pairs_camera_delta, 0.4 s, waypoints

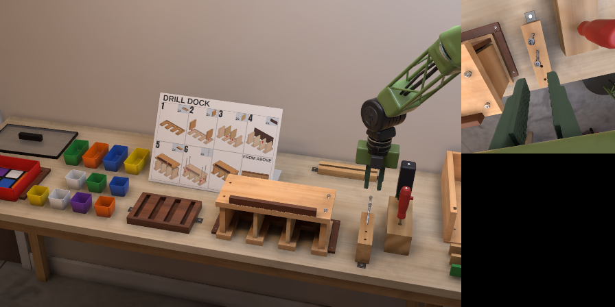R 398 98 1796, 0 85 52, 97 13 -21, 24. Base. Camera 1224, 1 -85 -53

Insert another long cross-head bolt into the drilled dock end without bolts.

position x=-1 y=+55 z=+35 rotation rx=+0.0 ry=+0.0 rz=+0.1
